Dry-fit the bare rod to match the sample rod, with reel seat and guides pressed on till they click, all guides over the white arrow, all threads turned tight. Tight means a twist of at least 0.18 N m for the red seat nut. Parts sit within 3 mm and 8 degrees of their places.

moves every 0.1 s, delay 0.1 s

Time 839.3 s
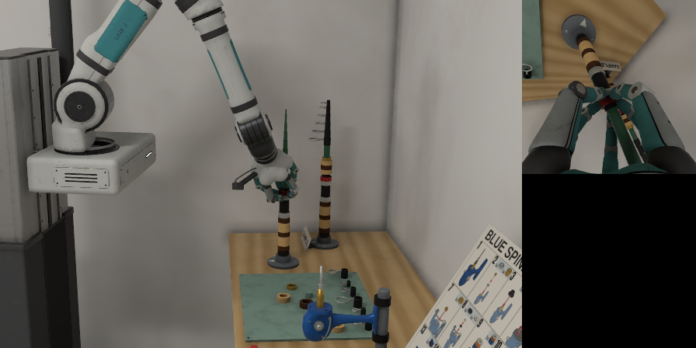C514 R516619683532575557537434566026t500481645i516493644m514514645r489521648l479495646e450482644

R497500501500523500500i494508496m487497496l517502492
R497499501501521500500
R497499501501518500500t500505498i495505498m493496497r504484492l511502495
R499500500500508500500t500501499i498500499m497499498r503497498l503501498
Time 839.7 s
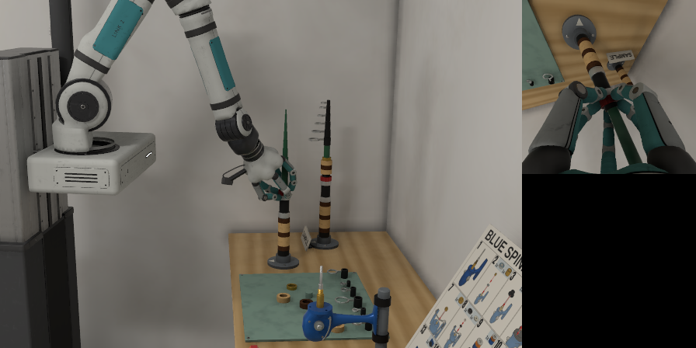C514 R516619684549575543557434550025t500481645i517495644m513515645r486518648l480494646e444479648

R500500499500497500500t500499500i500498500m500500499r502502500l499500500
R501500498501487500500m500501500r502502500
R502499497501481500500t500499500i501498500m500501500r501501500l499499500
R503499497500478500500t500498500m500501500
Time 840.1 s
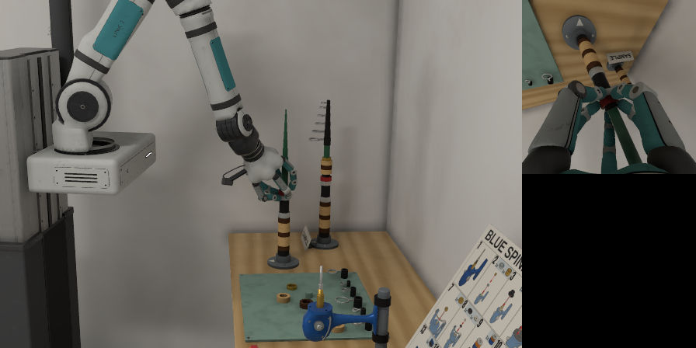C514 R516619683545575548552434555029t500480645i518493645m515516645r486521649l478494647e445479648

R503499498500476500500t500496500i503498500m501502500r500503499l497499500
R503499498501474500500t500491501i508497500m504507500r496507498l493498500
R503499498501473500500t500487501i513496501m506511501r493507499l491497500
R503499498500470500500t500497501i505500501m501504501r498500499l499499500
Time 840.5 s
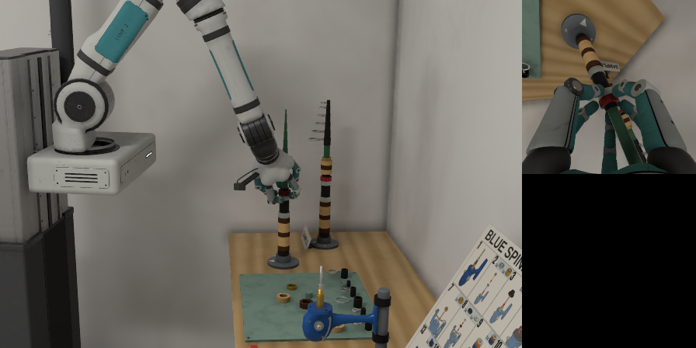C514 R517619683525575561528434570039t500473646i523491645m517521645r485525647l474492646e451483643

R504499499500464500500l501500500
R504500498500459500500t500501500i500501500m499500500r501497499l502500500
R504500499500455500500t500502500i498501500m498498500r502495499l504501500
R505499501500454500500t500505500i495502500m496496500r504493499l506502500
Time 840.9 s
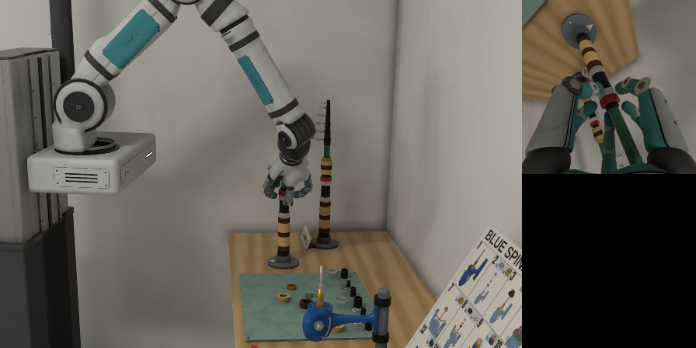C514 R518619683488575565486434574043t500471646i528491646m518524646r483524647l473492646e461490641

R504499502500458500500t500509500i491503500m495493500r506492500l509503500
R502499502500465500500t500510500i490503500m494491500r503497500l505501500
R501499501500476500500t500505500i496501500m497496500r500501500l505501500
R500500500500487500500t500501499i499500499m498497498r503497498l503501499
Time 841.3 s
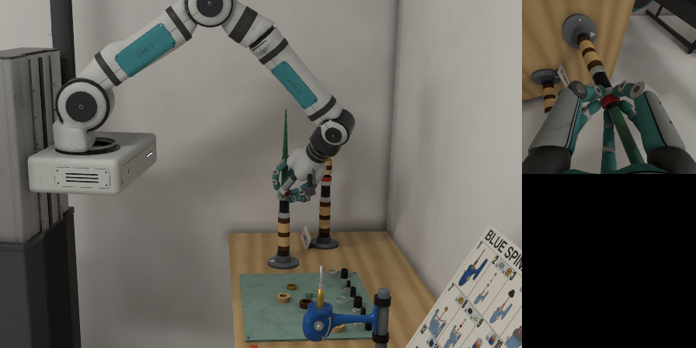C514 R519619683454576547447434554030t500478647i521493647m514520648r486518647l480493647e472502647

R499500500t500504497i494501496m496492495r507492496l507503496
R498499500501502500500t500508495i489503493m492486491r510488493l512505493
R497499498500513500500t500509495i486504492m491485490r511487492l514506492
R496499496500525500500i487505493m490486491
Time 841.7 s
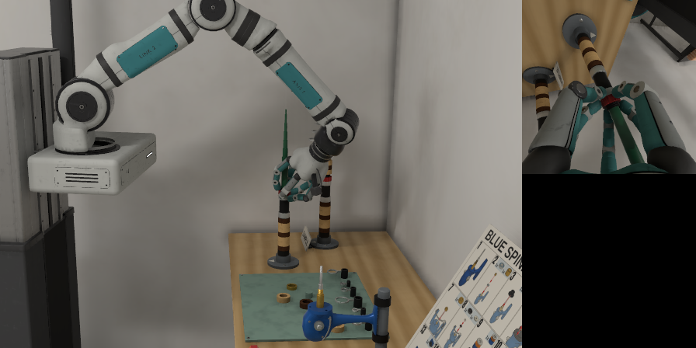C514 R519619684453575545445434552027t500480645i520493645m514519647r487517646l482493646e474504648

R494499496501539500500l513506493
R492499497501550500500i489507494m489488492r509487492
R491499498500550500500r509485491
R492499500500545500500t500506497m487492493l514504492
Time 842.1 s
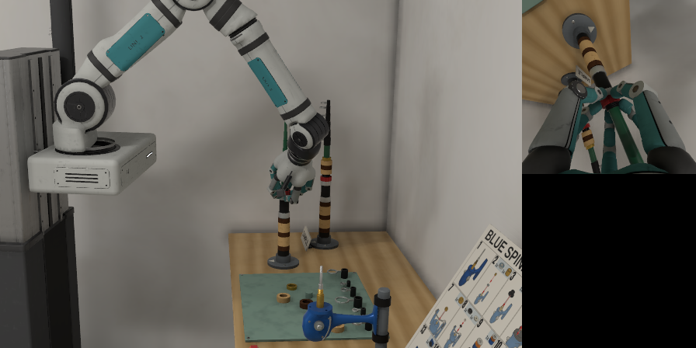C514 R518619683488575565486434574026t500481645i518492645m515515645r488519647l481495646e464493642

R493499501500540500500i492508495m487494494r507484491
R495499501500533501500m487496495r506482490
R496499501501528501500i493509496r504480490
R496499501501526500500
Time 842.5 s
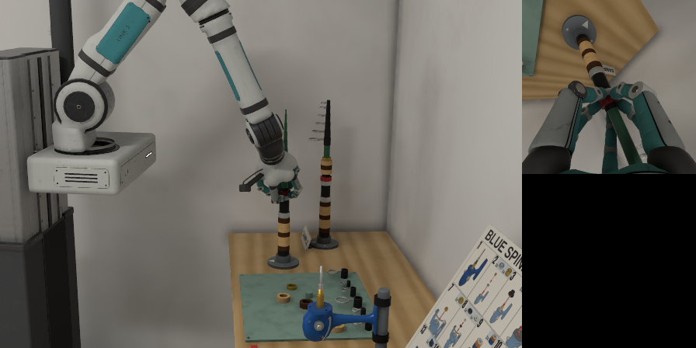C514 R517619683523576561527435571026t500481645i517493644m514515644r489521648l480495647e453484642

R496499501500526499500i494508496m487496495l516503491
R497499502500524500500m486497495r506481489l517503491
R497499501501522500500
R497499501501521500500t500506498i495507497m487497496r505479489
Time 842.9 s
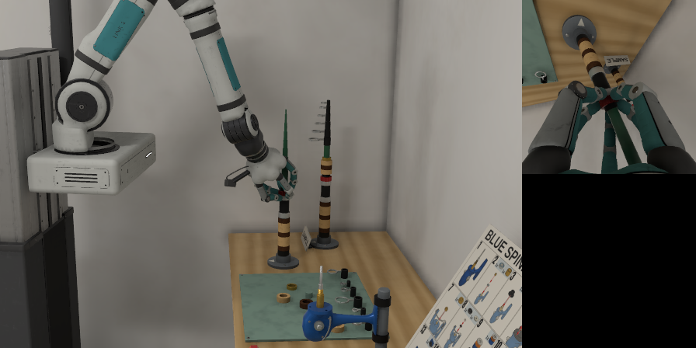C514 R516619684544576548551435556026t500481645i517494644m513515644r488520648l479494646e446480647

R498499500500516500500
hold
R499500499501502500500
Ri495504497m486498495r508481488l518504490
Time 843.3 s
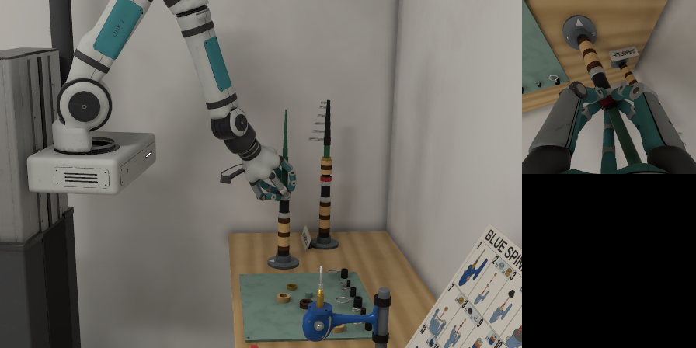C514 R516619684552576540560435547025t500481645i518496644m513515645r486519648l480494646e443479650

Rm488496495r509483489l517504491
R499500499500499500500t500502499i498502499m495498498r504491495l508502496
R499500498500497500500t500499500i500501500m500499500r500499500l500500501
R500499498501492500500i501500500m500501500r499500500l499500500
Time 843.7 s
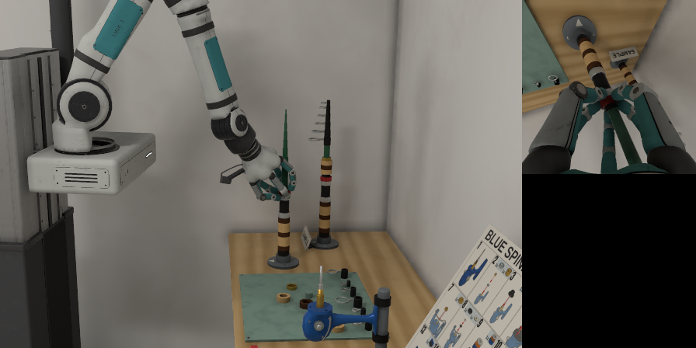C514 R516619684551576540559435548026t500481645i518496645m514516645r486520648l479494646e443479650

R502499498501485500500t500499500m500501500
R503500498501480500500t500499500i501499500r500500499l499500499
R503500497500478500500t500498500i501499500m500501500l499500500
R502499497500476500500t500499500
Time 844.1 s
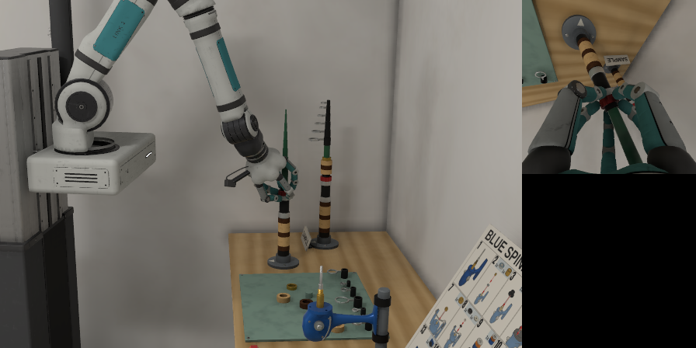C514 R516620683540575552546434560030t500479645i520495645m515517645r484520648l477494647e446480646

R503499498501472500500t500496500i503498499m502503499r498503500l497499500
R504499498501469500500t500496501i503497501m500503501r502498499l501499500
R504499498500468500500m498500501r504495499l505501500
R503499498500468500500t500498501i503498502m496497501l505501500
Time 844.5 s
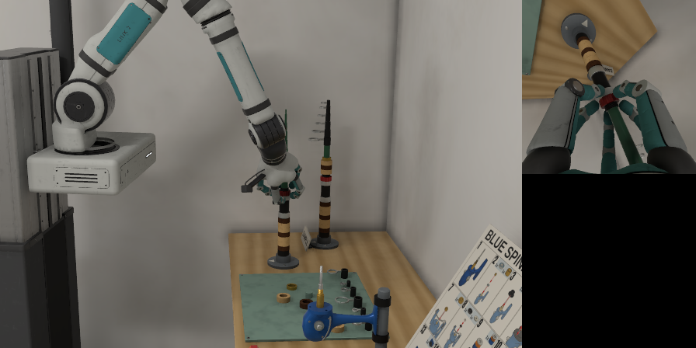C514 R517619683515575564517434573034t500475646i523493645m516520646r485520647l477493647e454484642

R502500498500472500500m497497501r503496500l505501500
R501500498500476500500t500501500i499501500m499499499r502498499l502501499
R500499499500483500500t500505498i493503497m496494496r506493496l507502496
R499500500500490500500t500509496i487504494m492488492r509489492l512504493
